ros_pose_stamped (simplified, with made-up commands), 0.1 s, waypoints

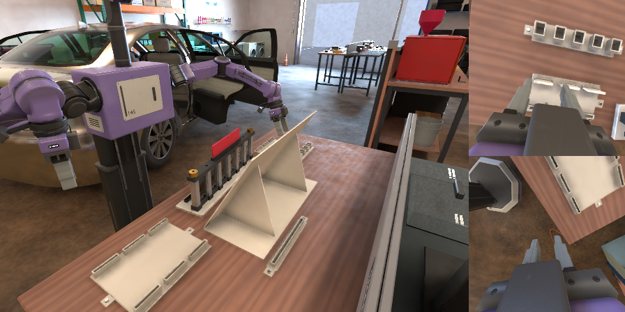R 371 -430 212, 0 0 -100, 91 -42 0, 29. L 547 480 75, 36 -1 -93, -2 -100 0, 56. Base. Camera 992 -650 537, -49 75 -45, 84 54 -1
right_pose: {position: {x: 0.3707, y: -0.4297, z: 0.2115}, orientation: {x: 0.843, y: 0.538, z: 0.002, w: 0.001}}
right_gripper: {position: 0.0295}
left_pose: {position: {x: 0.5470, y: 0.4799, z: 0.0752}, orientation: {x: 0.983, y: -0.008, z: 0.186, w: 0.002}}
left_gripper: {position: 0.0564}
base: {forward: 0.0000, left: 0.0000, turn_left: 0.000}

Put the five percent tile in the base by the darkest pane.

right_pose: {position: {x: 0.3703, y: -0.4298, z: 0.2111}, orientation: {x: 0.844, y: 0.537, z: 0.001, w: -0.001}}
left_pose: {position: {x: 0.5533, y: 0.4877, z: 0.0712}, orientation: {x: 0.982, y: -0.008, z: 0.187, w: -0.001}}
base: {forward: 0.0002, left: 0.0000, turn_left: 0.001}
